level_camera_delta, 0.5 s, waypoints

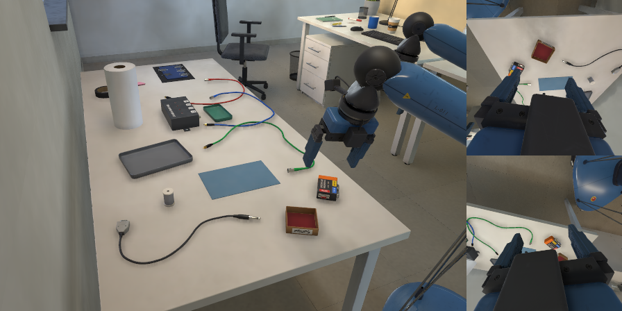R 459 425 992, -17 99 0, 69 12 -71, 94. L 213 408 644, -16 96 21, -98 -12 -18, 94. Base. Camera 643, 1 53 85, 100 -1 0

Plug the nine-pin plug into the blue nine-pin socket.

R500500500500500500500 L500500500 B479612360
